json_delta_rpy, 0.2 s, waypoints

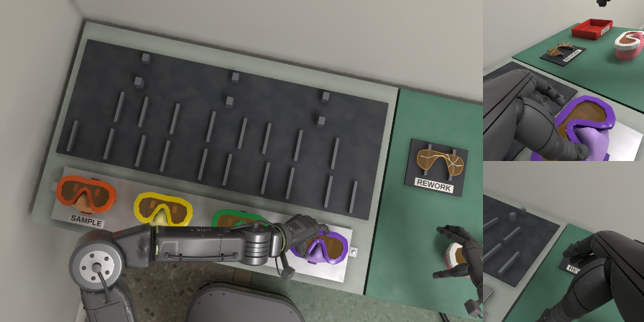R 483 -319 190, -1 46 -89, 100 3 0, 81, tips 12 -9 104, 18 87 105, 3 88 106, -10 88 102, -23 85 88. L 446 -73 108, -28 -49 -83, -84 54 -3, 36, tips 13 -6 105, 13 -73 105, 5 -36 62, -8 -34 56, -17 -33 50. Base. Camera 446 114 1146, 14 2 -99, 21 -98 1

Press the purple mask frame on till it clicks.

{"right": {"position": {"x": 0.1, "y": 0.0, "z": 0.0}, "rotation": {"roll": -0.1, "pitch": 0.0, "yaw": 0.0}, "thumb": {"thumb_x": -0.1, "thumb_y": 0.0, "thumb_z": -0.3}, "index": {"index_x": -0.1, "index_y": -0.7, "index_z": -0.2}, "middle": {"middle_x": 0.0, "middle_y": 0.2, "middle_z": 0.0}, "ring": {"ring_x": 0.1, "ring_y": 0.4, "ring_z": 0.0}, "little": {"little_x": -0.3, "little_y": 1.7, "little_z": -1.0}}, "left": {"position": {"x": -0.6, "y": 0.7, "z": -22.0}, "grip": 0.49, "thumb": {"thumb_x": -0.1, "thumb_y": 2.5, "thumb_z": -0.3}, "index": {"index_x": -0.3, "index_y": -2.5, "index_z": -0.3}, "middle": {"middle_x": 0.0, "middle_y": 0.3, "middle_z": 0.6}, "ring": {"ring_x": -0.1, "ring_y": -0.3, "ring_z": 0.3}, "little": {"little_x": 0.3, "little_y": 0.0, "little_z": 0.2}}, "base": {"forward": 0.3, "left": 0.1, "turn_left": 0.0}}
